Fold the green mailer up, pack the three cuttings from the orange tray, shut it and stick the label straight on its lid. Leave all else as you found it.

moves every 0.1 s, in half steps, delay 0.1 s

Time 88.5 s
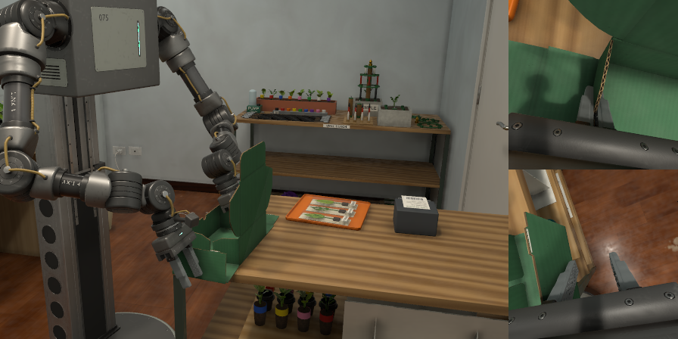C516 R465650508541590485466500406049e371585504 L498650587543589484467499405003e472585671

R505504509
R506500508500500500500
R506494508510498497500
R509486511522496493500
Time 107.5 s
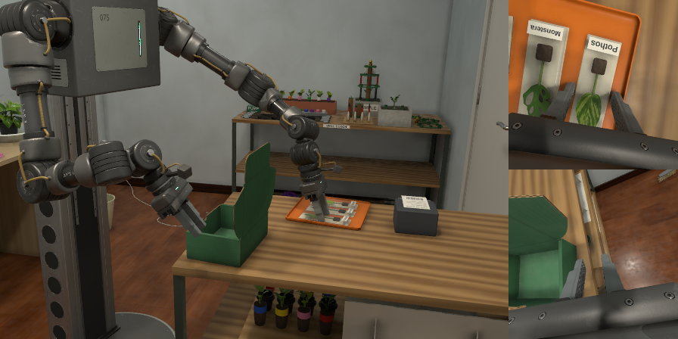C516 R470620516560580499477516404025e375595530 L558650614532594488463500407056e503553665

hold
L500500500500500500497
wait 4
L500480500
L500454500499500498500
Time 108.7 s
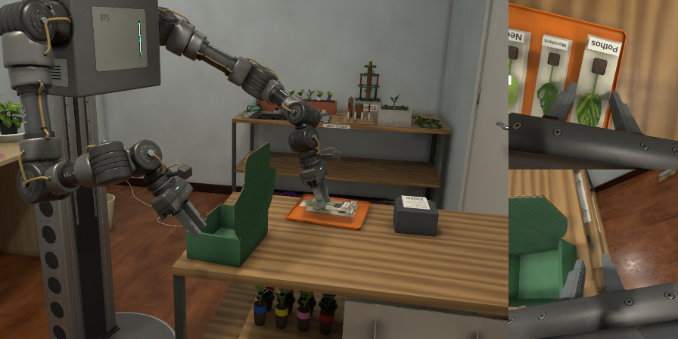C516 R470620516560580499477516404025e375595530 L558636614535593486463500407051e506548675

L436460551501530494500e493472602
L416486545502538496500e483486595
L398500529502540496500e476498580
R499500498 L387502512502540496500e477502561
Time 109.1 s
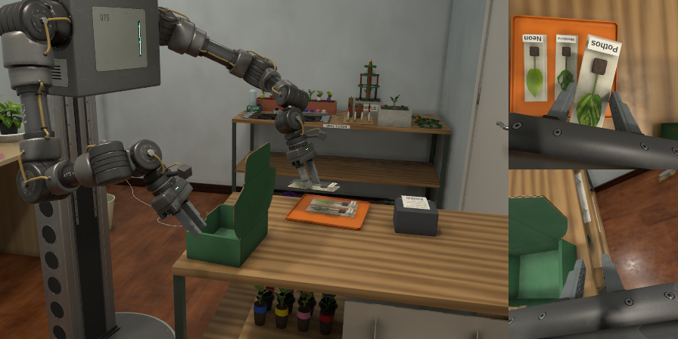C516 R470620516560580499477516404025e375595530 L547625623536591479446503416051e505542695

L386500501502540496500e478502550
L386502501502542496500e479504542
L389502501502540496500e480506536
L391502497502540496500e483510526
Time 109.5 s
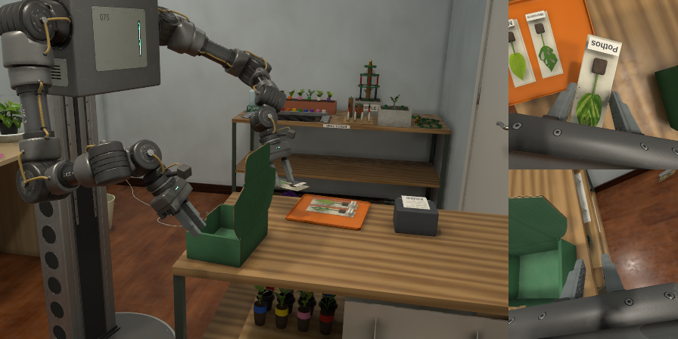C516 R470620516560580499477516404025e375595530 L524625625532590471424506435051e500543706

L401500478502540496500e491516507
L418500457499540496500e499518483
L437500430500540497500
L451500409500540497500
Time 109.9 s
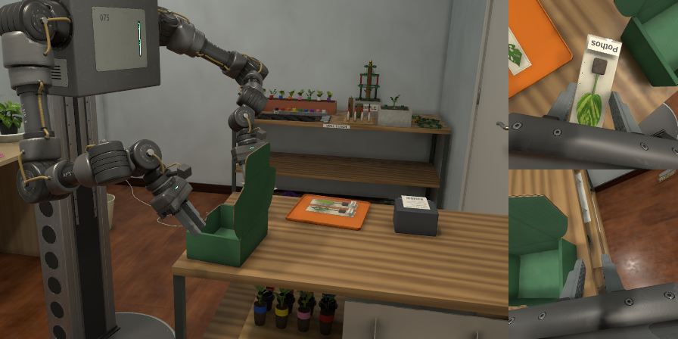C516 R470620516560580499478516404025e375595530 L503625621526589463409510460051e498546708

L461500396500540497500
L463500392499540496500
L463498392499540496500e517512398
L463500392500540497500
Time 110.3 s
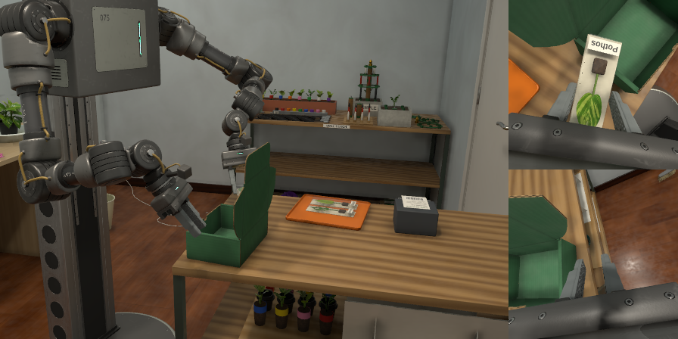C516 R470620516560580499477516404025e375595530 L494625601517589457402512487051e502551691

L466498392502540496500
L463500392499540496500
L464506396500538497500
L470512409502534499500e493498401
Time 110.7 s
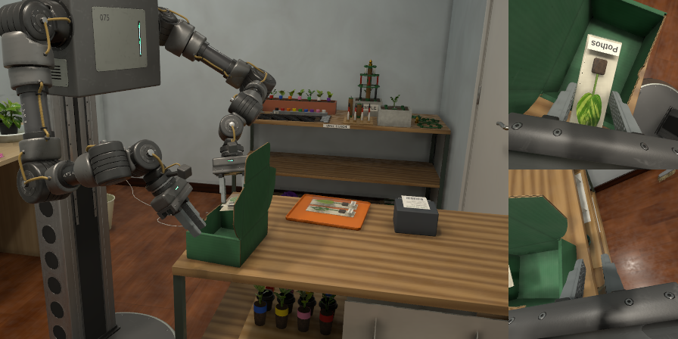C516 R470620516560580499477516404025e375595530 L487625578506589454403515516051e503552668

L481508441502522499500
hold
hold
hold
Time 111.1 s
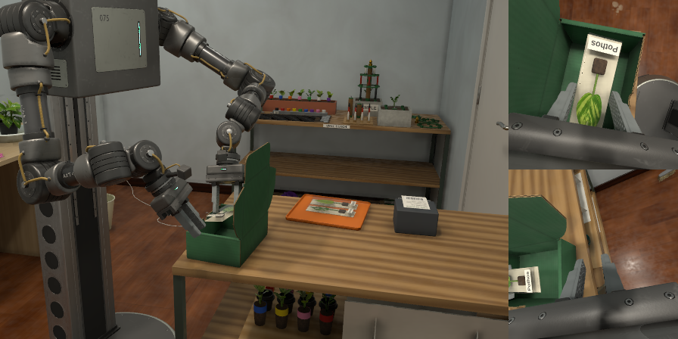C516 R470621515560580499477516404025e375596530 L482627565499589455407515532051e502552655

hold
L499500498
L499520498504500502500
L499554498511500507500
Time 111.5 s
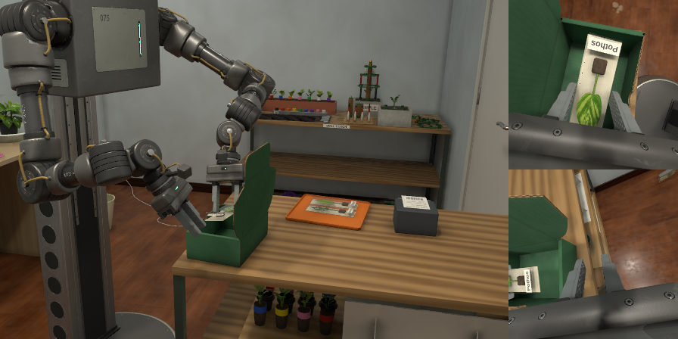C516 R470620516560580499477516404025e375595530 L482627565499589455407516532051e502552655

L498582501516500510500
L498592501517500509500
L500578500513500507500
L499554498508500504500
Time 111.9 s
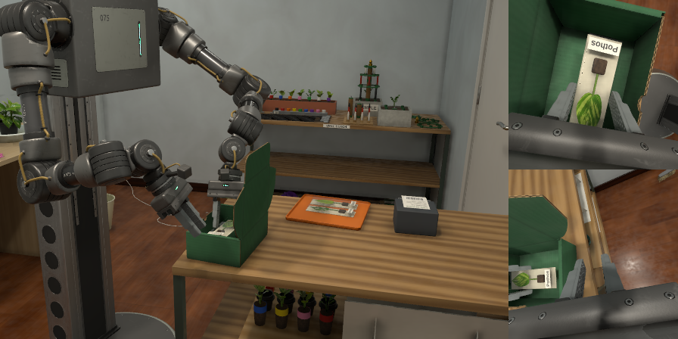C516 R470620516560580499477516404025e375595530 L482642565494593463406507533051e498557649

L500530500503500500511
hold
hold
hold
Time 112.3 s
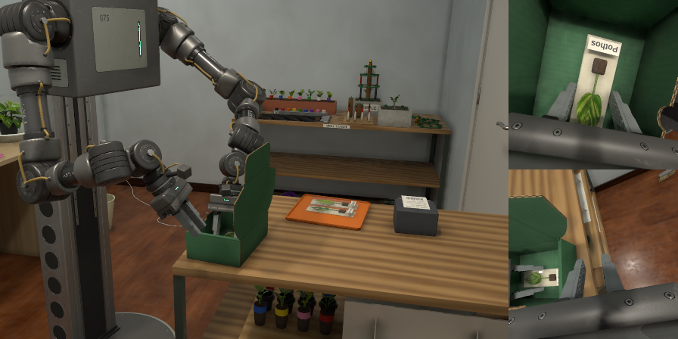C516 R470620516560580499477516404025e375595530 L482650565492594467406504534058e494560645

L500500500
hold
hold
L500458500496500498500e518480516
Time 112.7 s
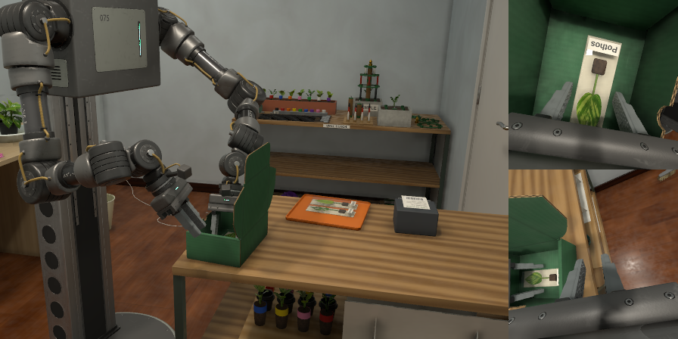C516 R470620516560580499477516404025e375595530 L482650565492594467406504534062e495560645

L501414502491500495500e533464532
L502388503483498491500e540460550
L501392512479496489500e535466561
L513424543484484492500
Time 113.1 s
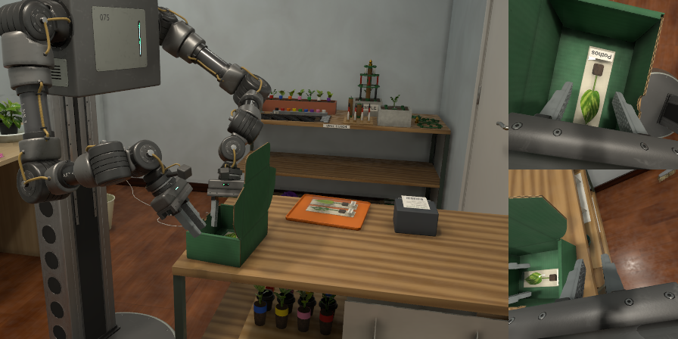C516 R470620516560580499477516404025e375595530 L482636565496592461406510533062e500555651

L525460574492470499500
L531486595497462502500
L533496597500460503500
L534500598501460504500
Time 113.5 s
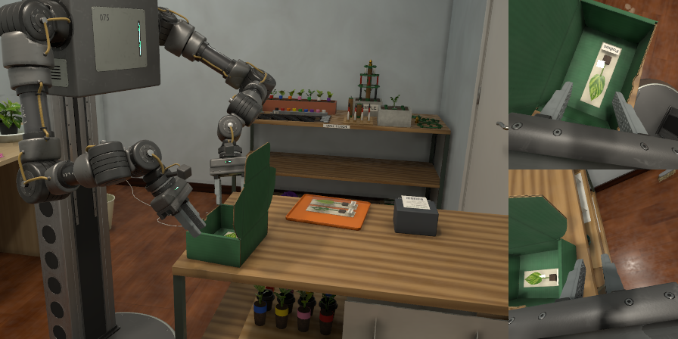C516 R470620516560580499477516404025e375595530 L486625578506589454402515514062e503552669

L533502597499460506500e493492592
L533502597499460506500e492486590
L531502595501460504500e488486585
L533500597501460504500e484484584
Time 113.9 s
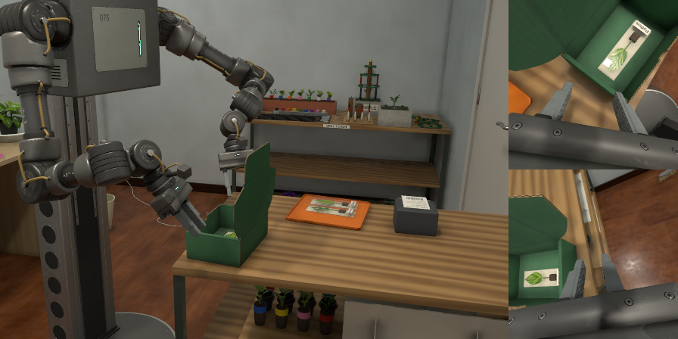C516 R470620516560580499477516404025e375595530 L493625599516589457402511485062e502551688

L533500594501460504500e483482579
L541500588500460503500e483478572
L551500577498460504500
L563502557499462506500
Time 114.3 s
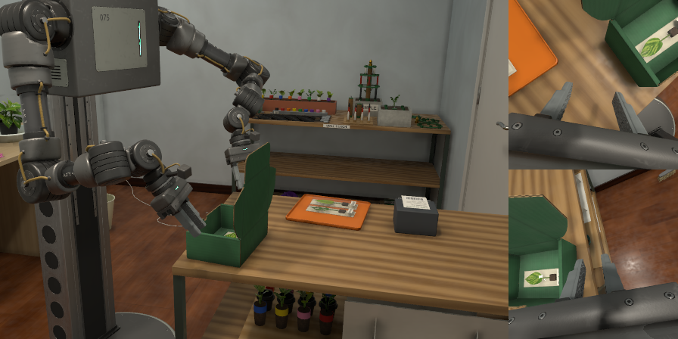C516 R470620516560580499477516404025e375595530 L501625618526589463410508457062e499547705

L576500542499460506500
L592500527500460503500
L598500517500460503500
L601500512498460504500
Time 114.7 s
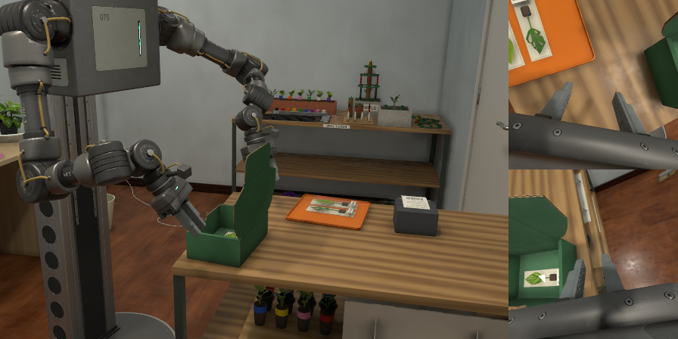C516 R470620516560580499477516404025e374595530 L516625628532590471425505434062e498543710

L602498514498460504500
L602500514498460504500e521490468
L600502513498462504500
L598514515500466503500
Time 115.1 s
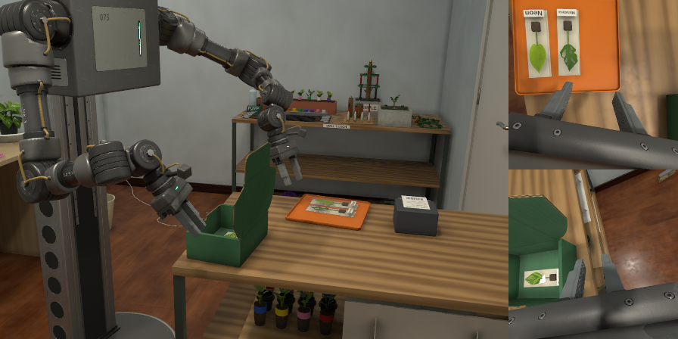C516 R470620516560580499477516404025e375595530 L535625630536591478444502417062e502542704

L594530513500474503500
L580550511501484504500
L566558509
L538540506
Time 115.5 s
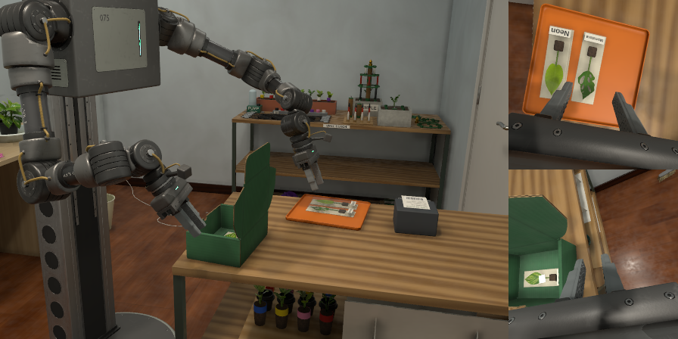C516 R470620516560580499477516404025e375595530 L557631633536592486465500406062e504544695

L512516503
L500502500502502499500
hold
hold
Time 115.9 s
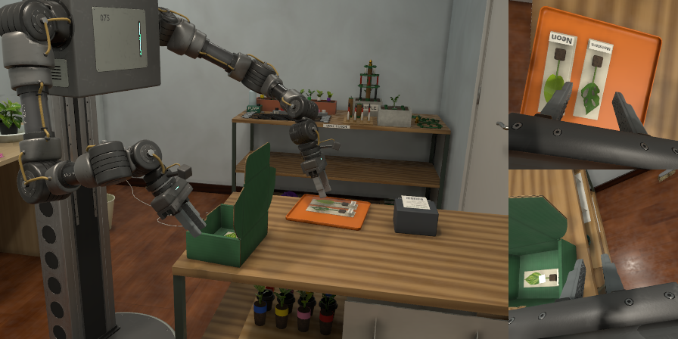C516 R470620516560580499477516404025e375595530 L562636634536592487465500406062e504546690

L506522495501500504500
L514544492502498506500
L515554490502498506500
L515548493501500504500
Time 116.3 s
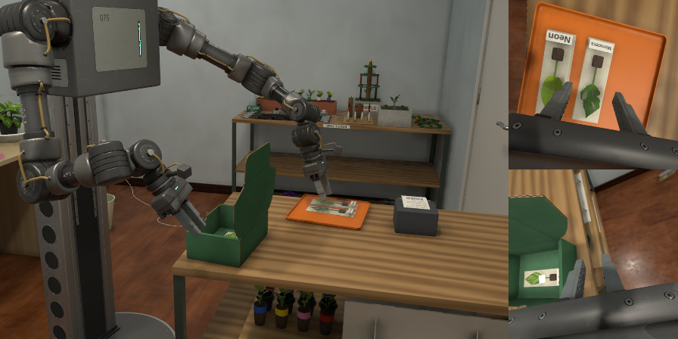C516 R470620516560580499477516404025e375595530 L563640633534593487465500406062e504548686

L513538495
L509530495
L506516498
hold
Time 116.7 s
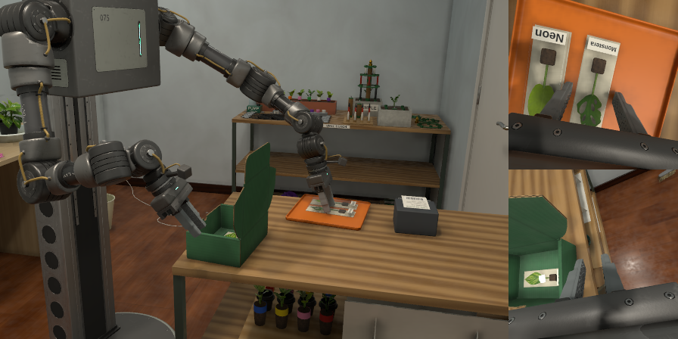C516 R470620516560580499477516404025e375595530 L566649632532594488465500406062e503552676

hold
L499500498500500500497
hold
L500500500500500500497
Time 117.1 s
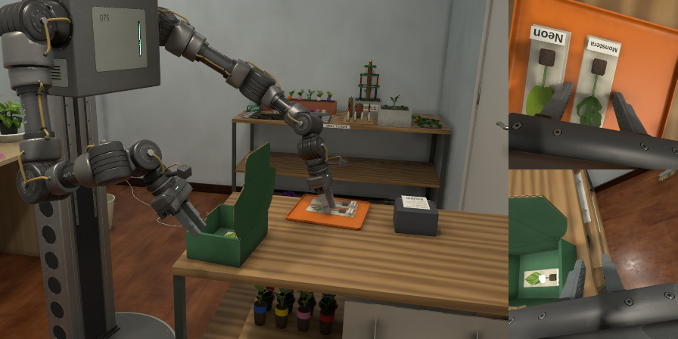C516 R470620516560580499477516404025e375595530 L566650632532594488465500406059e503552675

hold
L500500500500500500497
hold
L500500500500500500497
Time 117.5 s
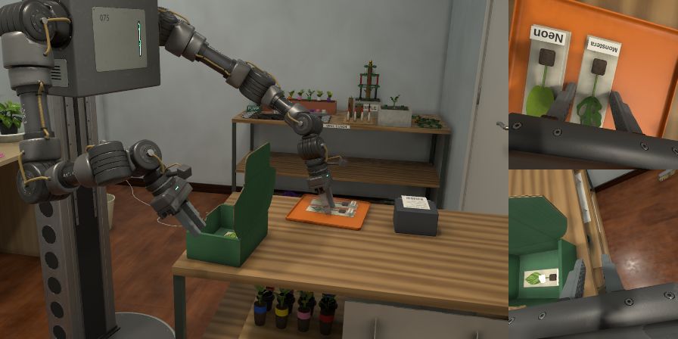C516 R470620516560580499477516404025e375595530 L566650632532594488465500406053e503552675

hold
L500500500500500500497
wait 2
L500480500
L500456500499500498500e513472530
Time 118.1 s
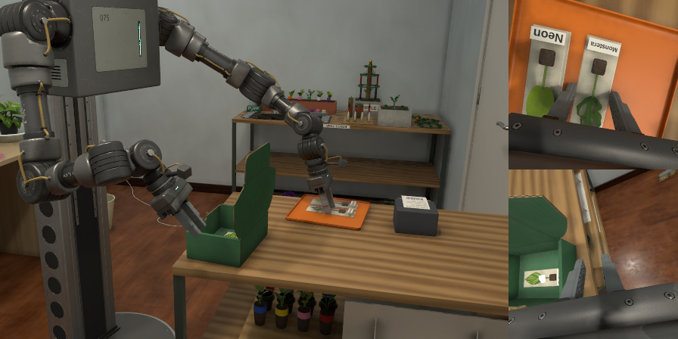C516 R470620516560580499477516404025e375595530 L566650632532594488465500406051e503552675

L500422500498500494500
L494402499498502491500
L473402498498510491500
L445422495498520491500
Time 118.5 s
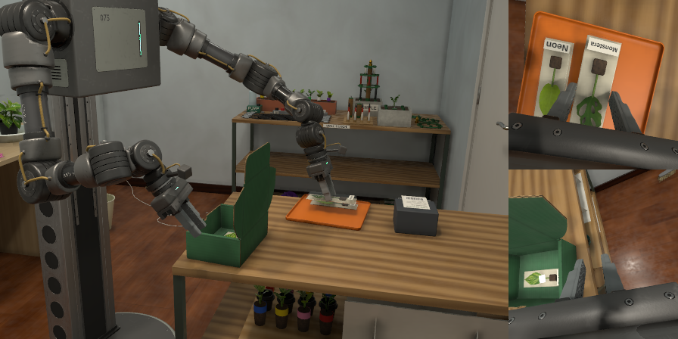C516 R470620516560580499477516404025e375595530 L566636632536593487465500406051e506545685

L415458493499530493500
L396486490501536494500
L386500491502540496500e481498553
L385502489502540496500e483496544
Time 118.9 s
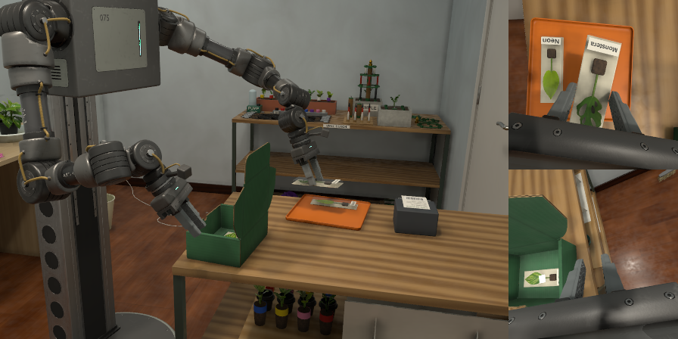C516 R470620516560580499477516404025e375595530 L550625630538590480448503415051e504541700

L387502489503540498500
L387502489503540498500
L387500489502540496500
L389502488500540497500
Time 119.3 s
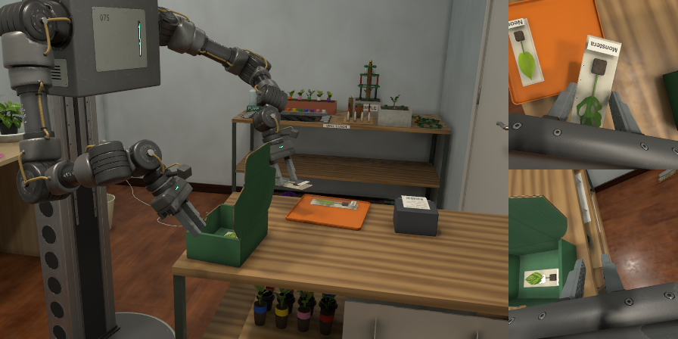C516 R470620516560580499477516404025e375595530 L527625628533590471426506433051e500541708

L399500475500540497500
L409500459502540496500
L427500436502540496500e511520456
L442502416500540497500e519520434
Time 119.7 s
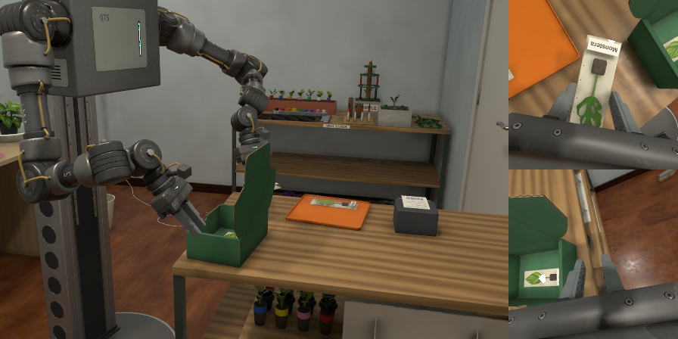C516 R470620516560580499477516404025e375595530 L506625623527589464410509457051e498545710

L458500401500538497500e524520417
L463500397500538497500e521522407
L466498392499540496500e519518401
L464498393499540496500e515512399
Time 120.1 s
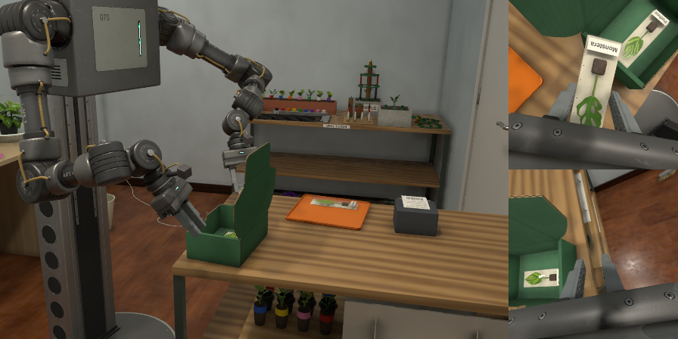C516 R470620516560580499477516404025e375595530 L495626604518589458402512484051e502549694

L463498392499540496500
L463498394500540497500
L463500394500538497500
L465498400499536496500
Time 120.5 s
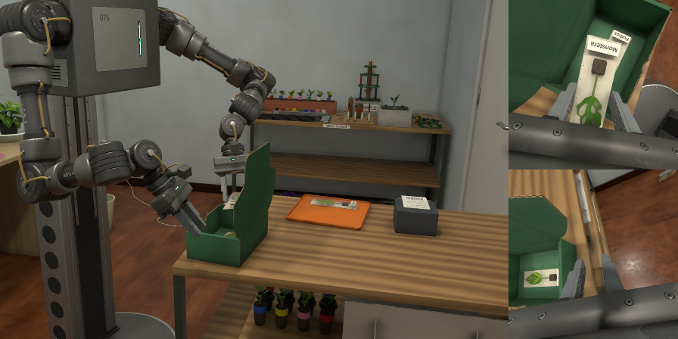C516 R470620516560580499477516404025e375595530 L488626582507588454402515513051e504551673

L478498436500524497500
L491498476
hold
hold
